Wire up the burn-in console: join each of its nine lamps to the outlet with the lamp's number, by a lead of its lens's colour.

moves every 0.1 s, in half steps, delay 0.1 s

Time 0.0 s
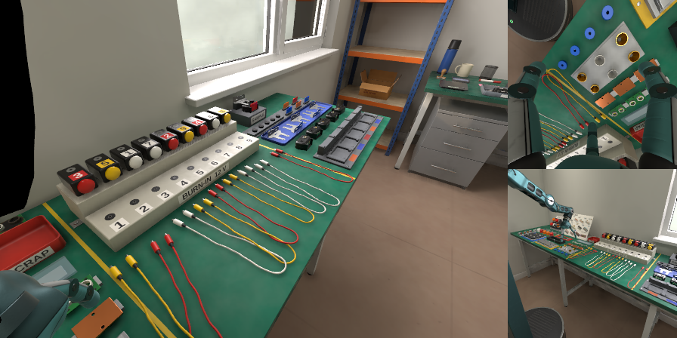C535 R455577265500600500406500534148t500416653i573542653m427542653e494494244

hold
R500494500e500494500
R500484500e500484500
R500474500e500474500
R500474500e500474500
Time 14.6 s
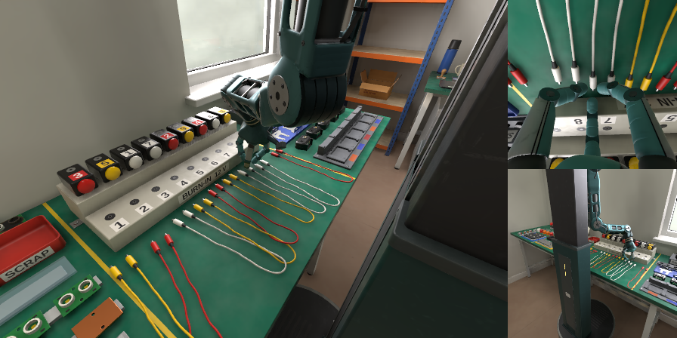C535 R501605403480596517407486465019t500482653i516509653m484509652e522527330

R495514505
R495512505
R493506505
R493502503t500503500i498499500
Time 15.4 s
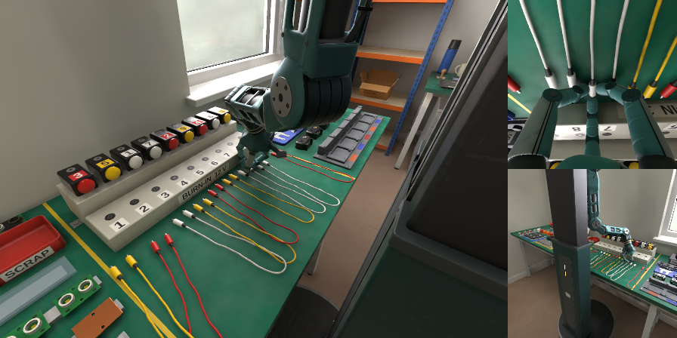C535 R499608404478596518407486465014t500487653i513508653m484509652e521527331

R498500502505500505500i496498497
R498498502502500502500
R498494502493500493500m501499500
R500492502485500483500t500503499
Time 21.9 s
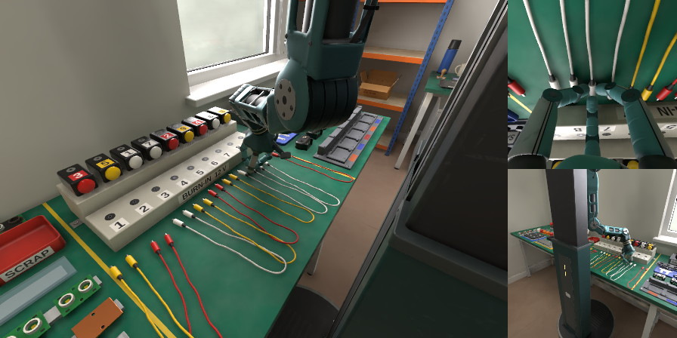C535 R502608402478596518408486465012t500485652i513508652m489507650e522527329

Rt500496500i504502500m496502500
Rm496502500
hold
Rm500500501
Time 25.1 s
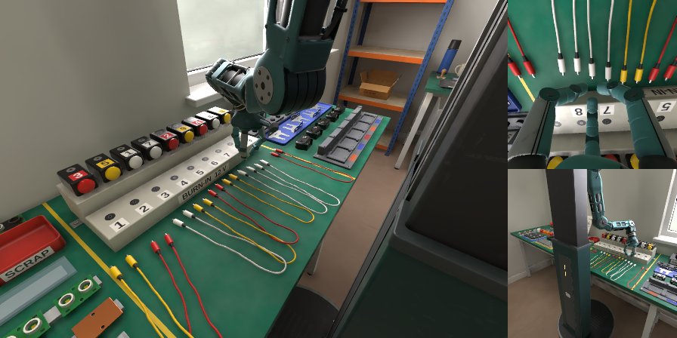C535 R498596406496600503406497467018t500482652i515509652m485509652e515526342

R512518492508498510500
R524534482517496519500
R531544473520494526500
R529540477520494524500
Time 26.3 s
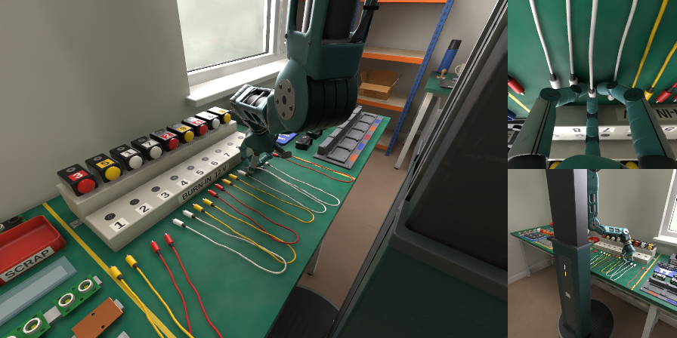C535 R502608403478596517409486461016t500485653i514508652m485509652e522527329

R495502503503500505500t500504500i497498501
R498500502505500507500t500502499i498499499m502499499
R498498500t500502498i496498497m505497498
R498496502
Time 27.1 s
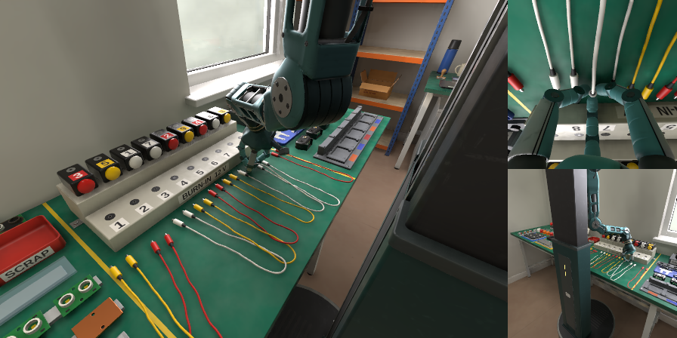C535 R501607404483598513408489462011t500487652i513507652m487507651e521527331

R495492503480500476500
R495492503482500476500
R496494501488500486500
hold
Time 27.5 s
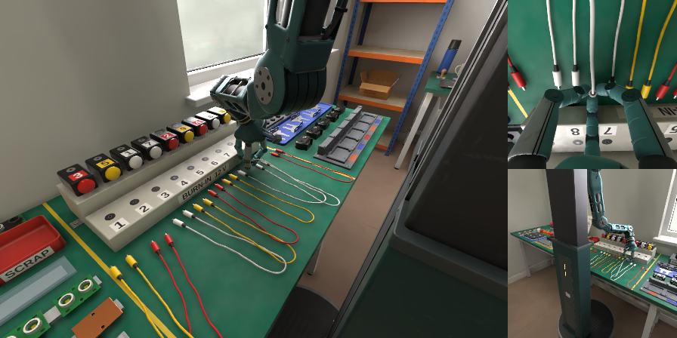C535 R500605404499600501407499463011t500487652i513507652m487507651e515526342

hold
R502500500500500500500
hold
hold
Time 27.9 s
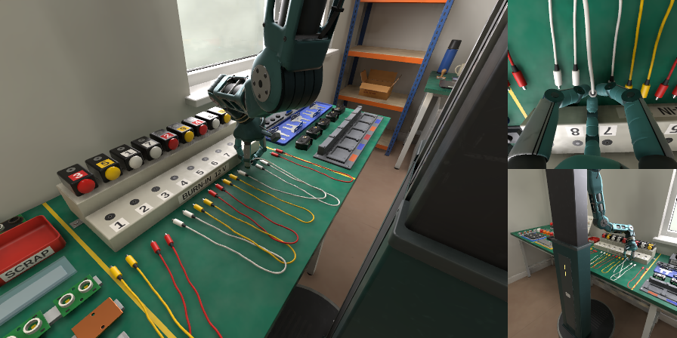C535 R500605404500600500407500463011t500487652i513507652m487507651e514526343

hold
R496464499499488496500
R490428500498476491500
R473420503496470489500i495497498m502500500
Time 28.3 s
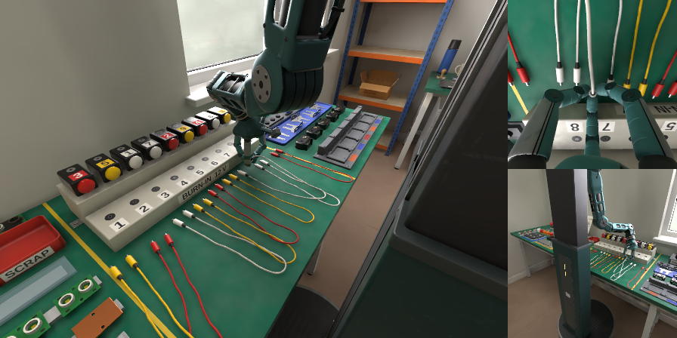C535 R499598404502600499411502455011t500487652i513507652m487507651e515526342

R453436510494470487500
R433460522494470489500t500504498i495496497m503499499
R420482536494472491500t500505498i494496497m504499498
R417504544494476491500t500504498i496497497m502500499
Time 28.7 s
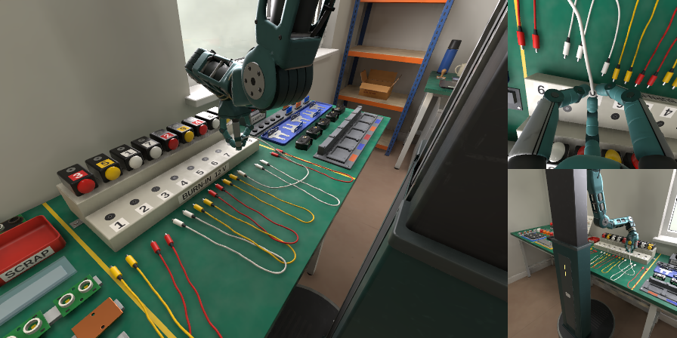C535 R487589408511599497422506438011t500488652i512507652m488507652e508524348

R425514545495480493500i496497498
R454520528497488495500m502500499
R482520511i495496497m503499499
R500514500t500504498i494496497m504499499
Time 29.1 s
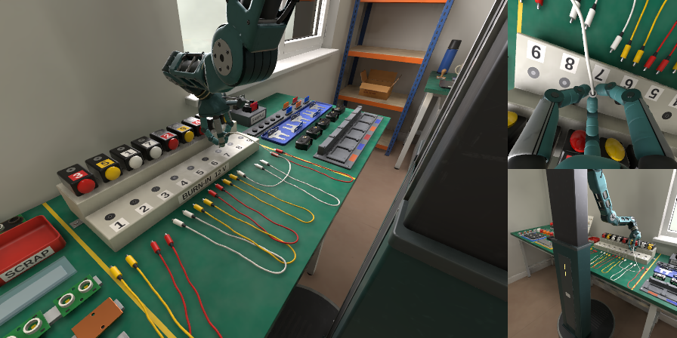C535 R477592414516599495429508430011t500488652i513507652m487507652e497519357

Rt500503499i495496498m502500500
Ri496497498m502500500
Ri496497498m502500500
R498502500i496496497m502500499
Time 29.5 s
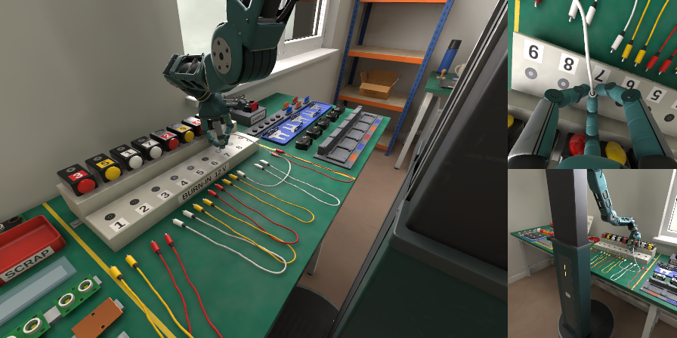C535 R477593414515599495429508430011t500487653i512507652m487507652e497519357

R498506500502498502500
R496510499501498504500
R498512500501500504500
R496508501
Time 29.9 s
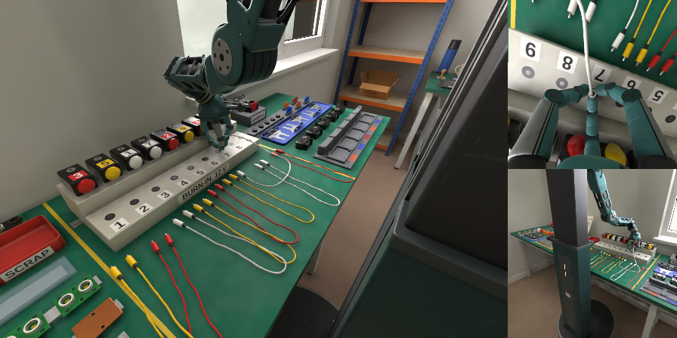C535 R477595414513599496429507430011t500487653i512507651m487507652e498519357

R494504501502500502500
R492502501501500504500t500504498i496497498m501500499
R489500502501500506500
R491500502502500511500t500505497i496496498m502500499
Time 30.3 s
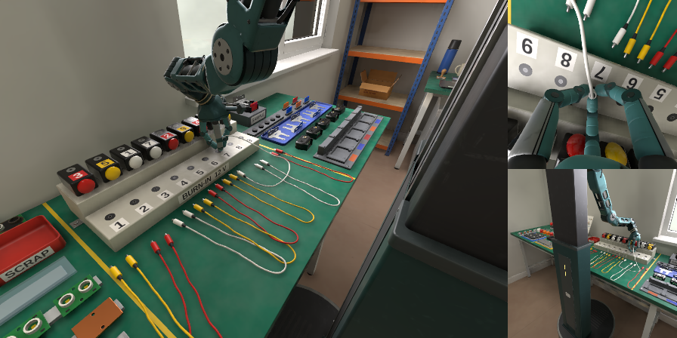C535 R475595415511599497429506430010t500488652i512507651m488507651e498519357

R493500503505500515500i495496498m503499499
R495500503505500519500i495496498m502499500
R496500501504500513500t500504499i495496498
Rt500503499i497497498m502500499
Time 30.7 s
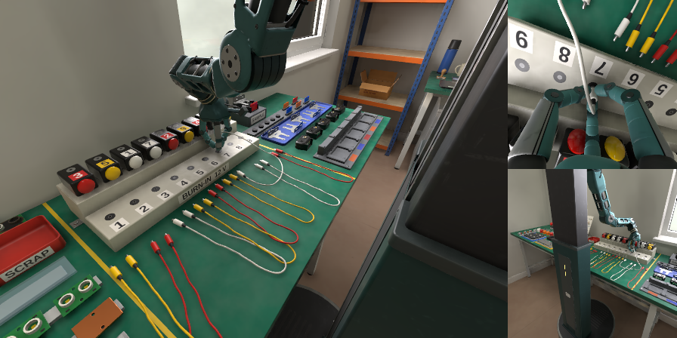C535 R474595415500600500428500430009t500489651i511506651m488507652e501521354

Rt500502499i497497498m502500499
Ri497497498m502500499
Ri497497498m502500499
Rt500505498i494495497m506497497
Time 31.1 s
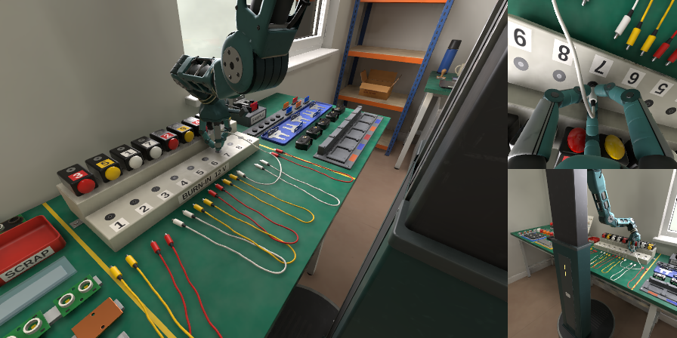C535 R474595415500600500428500430009t500488652i511506651m487507652e502521353

R502502500t501511495i488491493m514493492
R504502501t501515492i482488488m519490488
Ri483488488m518490488
R502504500i483489488m518491489
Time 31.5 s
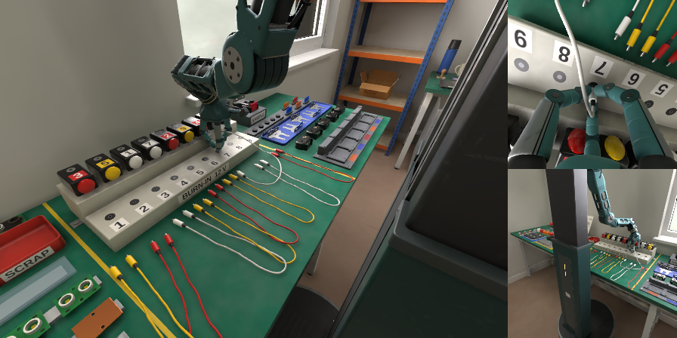C535 R474595415500600500428500430006t500490651i510506651m489506651e502521353

R500506500i483489488m518491489
R502510500t501515492i482488488m519490488
R502516500t501517490i480487485m522488485
R502522500t501519488i477485483m524487483
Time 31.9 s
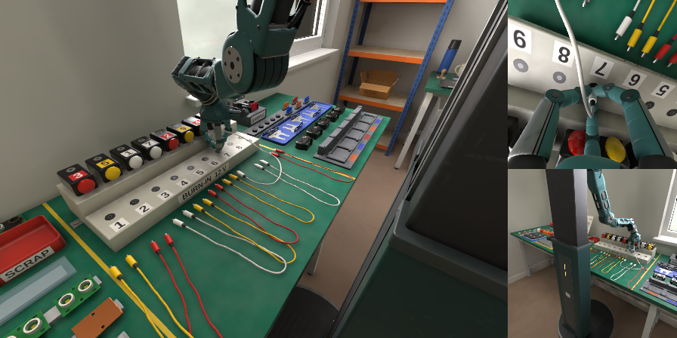C535 R474596415500600500428500430006t500490651i510506651m489506651e502521353

R502526498t501520488i476485482m525486482
R502528498i476485482m525487482
R500524500t500520488
hold
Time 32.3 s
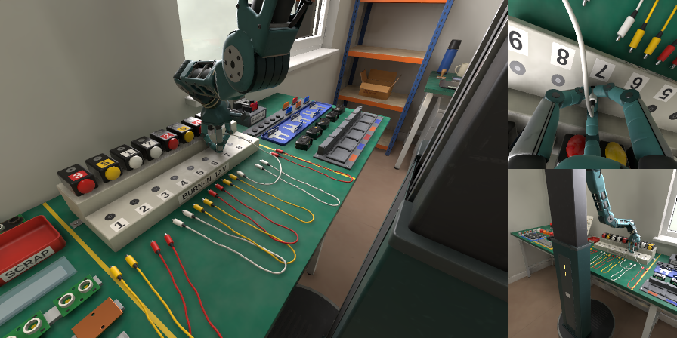C535 R475598415499600501429500430005t500490651i510506650m489506650e502521354

hold
R500510500t500513493i484491490m516491490
R500502500t500502499i497498499m503498499
R500502500t500499500i501500500m499500500
R498502500t500499500
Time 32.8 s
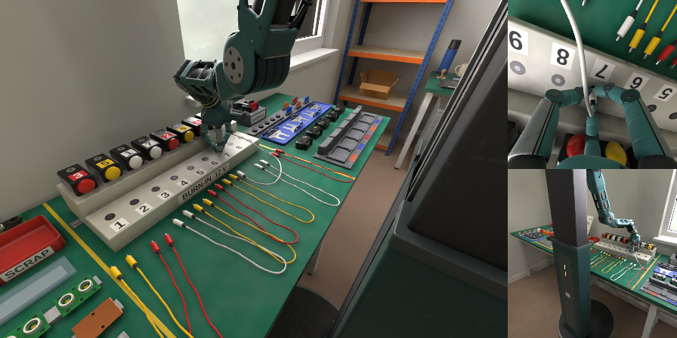C535 R475597415499600501428500430007t500489651i511506651m489507651e503522353

Rt500499499i501501499m498501499
Rt500498500i502501500m498501500
Rt500497500i502501500m497502500
Rt500498500m497502500
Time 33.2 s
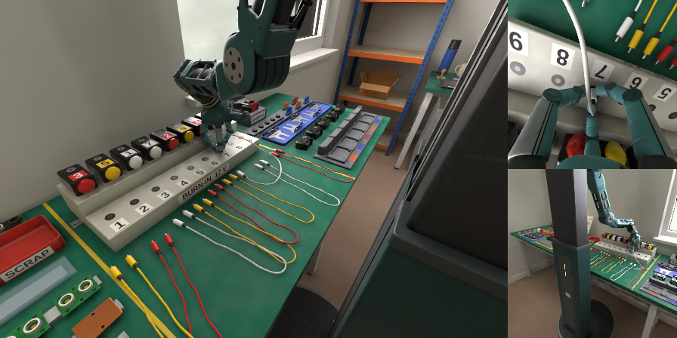C535 R475597415499600500428500430011t500487651i512507650m488507650e502522353

Ri500500499m496502500
Ri499500500
R496492501m496502501
R496484501
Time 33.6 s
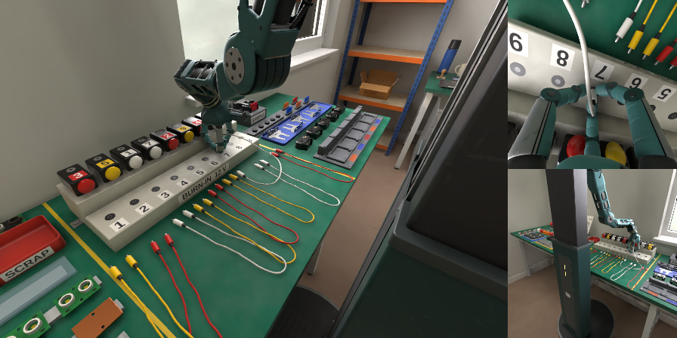C535 R475597415499600500428500430013t500485651i513508650m487508650e503522353

R496486501m497502501
hold
R500498500
hold
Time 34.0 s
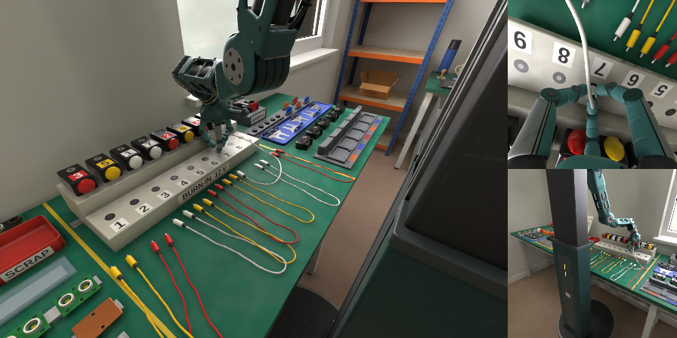C535 R475595415500600500428500430014t500485651i513507651m485509650e503522353

Rt500500501i501501502m497501502
Rt500502501i499499502m504498502
Rt500503501m507496501
Rt500503500i496498500m504498500
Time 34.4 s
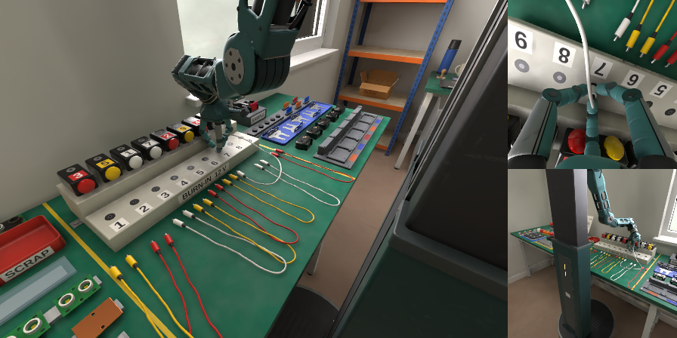C535 R474595415500600500428500430012t500487652i513507653m487508653e503522353

Rt500501500i499499499
Rt500510494i486492491m512493492
Rt500519488i475486481m524486482
Rt500522486i472484479m527484479
Rt500519489i476486483m524486483
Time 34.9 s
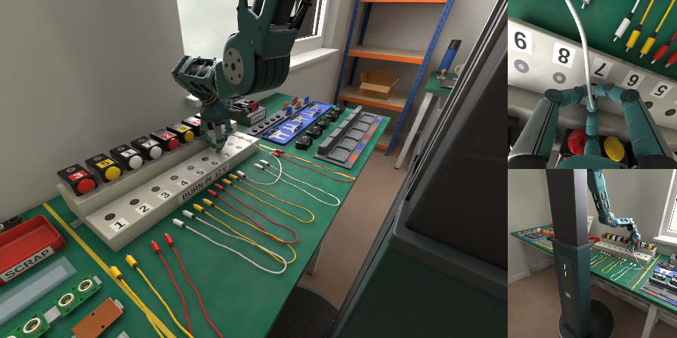C535 R475595415500600500428500430006t500489651i510506651m489506651e503522353

Rt500519488i475486481m525486481
hold
R498498500
R496498501
hold
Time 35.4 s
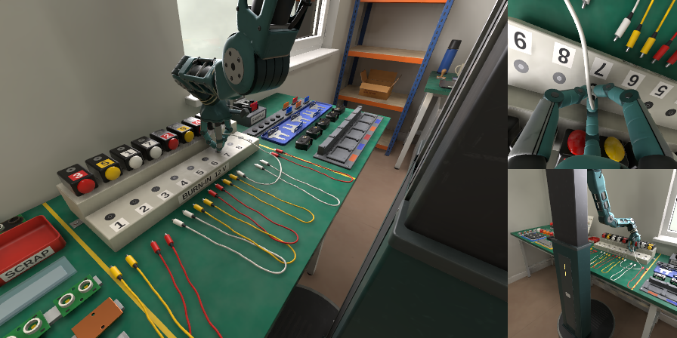C535 R475595415500600500428500430006t500490651i510506651m490506651e503522353

R496498501
R496500501t500523486i471484477m528483478
R496502501t500525483i468482473m531482473
R498506500t500528480i466480468m534480469
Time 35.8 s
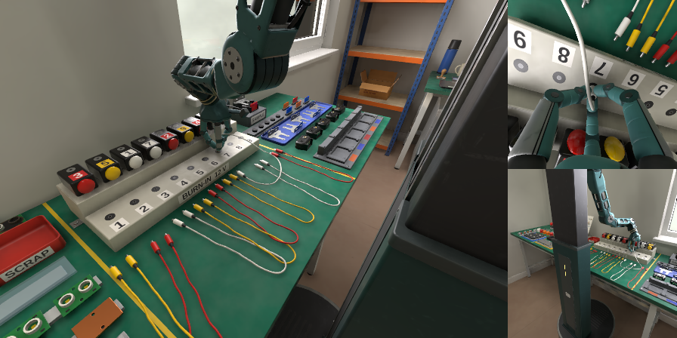C535 R474595415500600500428500430006t500490651i510506651m490506651e502521353

R498510500i466480469m533480470
R498518500t500527481
R498526500t500528480i466480468m534480468
Ri465480467
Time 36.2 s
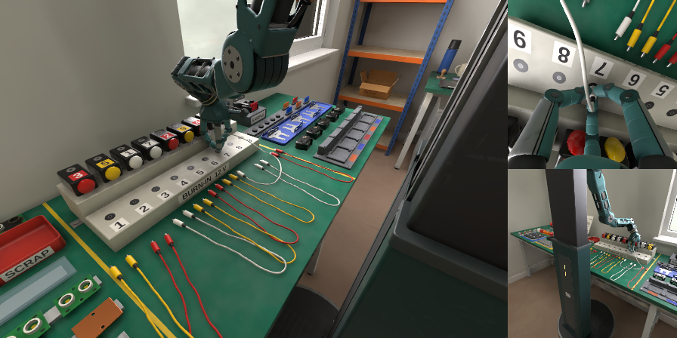C535 R474596415500600501428501430005t500490650i510506650m490506650e502521354

Rt500529479i464479466m536479466
Rt500530478i463479465m536479465
R496524499
hold
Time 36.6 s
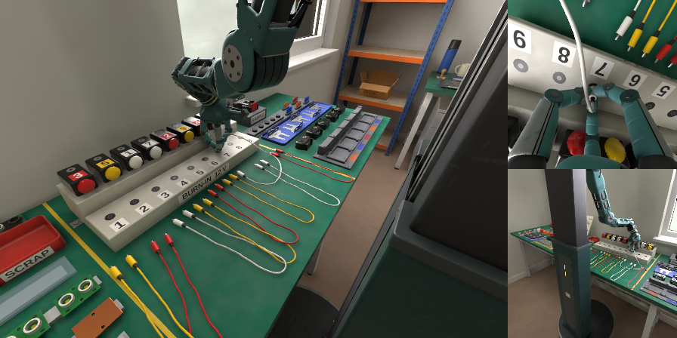C535 R474596415500600501428501430005t500490650i509505650m490506650e502521354

hold
R496510499
R496498499
R496496499
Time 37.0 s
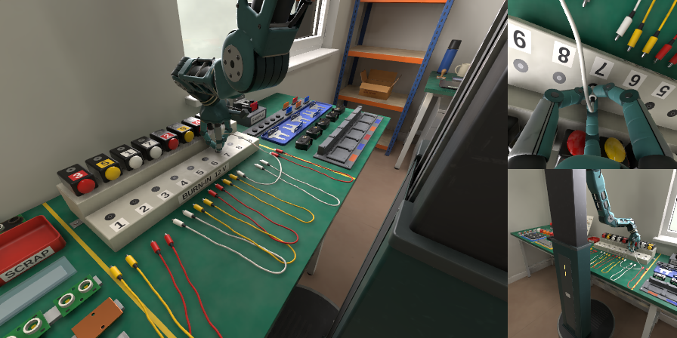C535 R474596415500600501428500430005t500490650i509505650m490506650e502521353

hold
hold
R498498500t500528480i465480467m535480468
R500500502t500520487i474485480m526485480
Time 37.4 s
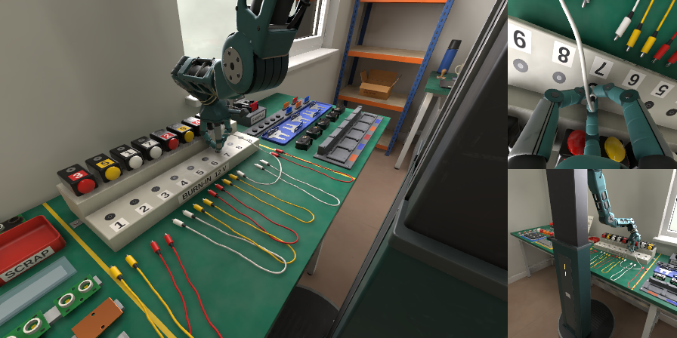C535 R474596415500600500428500430005t500490650i509505650m490506651e502521353

Rt500507497i490494495m510494495
Rt500499500i500500501m500500499
Rt500499500i501500500m499500500
R502502500t500499499i501500499m499501499
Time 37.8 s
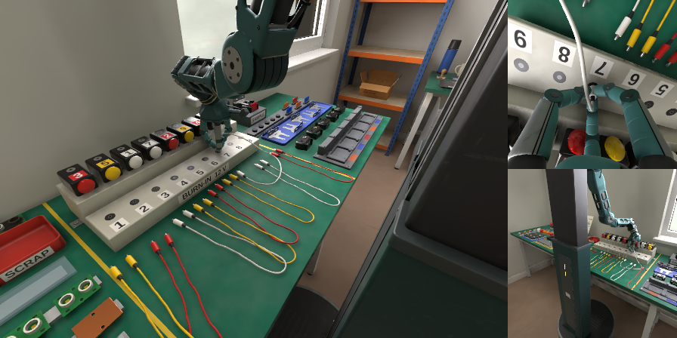C535 R474595415500600500428500430008t500489651i511506652m489506651e502521353

Rt500499499i501501499m499501499
Rt500494500i505503500m495503500
Rt500491501i508505500m492504501
Ri507504501m491505502
